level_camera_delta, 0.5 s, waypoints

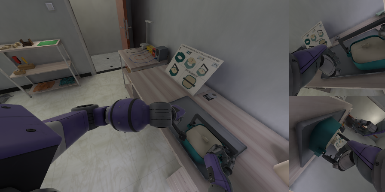R 321 421 109, 92 3 39, -39 3 92, 6, tips 15 37 125, 22 59 125, 3 59 122, -10 40 66. L 152 428 256, 11 99 8, -69 13 -71, 13, tips 15 -33 124, 24 -61 125, 6 -61 125, -10 -40 66. Base. Head 28 44. Camera 546, 0 69 72, 100 0 0

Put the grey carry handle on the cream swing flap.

R499504500501500501494t501515495i499493497m501493497r501499500 L500500500500500500501t500500500i500499500r500500500 B500500500
